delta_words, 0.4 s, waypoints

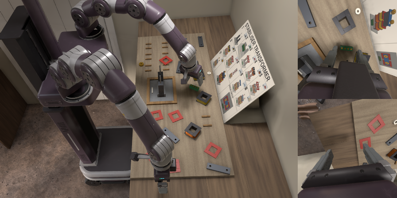R -25 868 334, 0 100 0, 1 0 100, 94. L 145 927 838, 22 96 16, 81 -9 -57, 62. Base. Camera 1007, -7 78 62, 100 9 0

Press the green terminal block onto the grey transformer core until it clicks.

R right 0 tipaway 0 L down 4 away 1 tipaway 0 open 1 B500500499
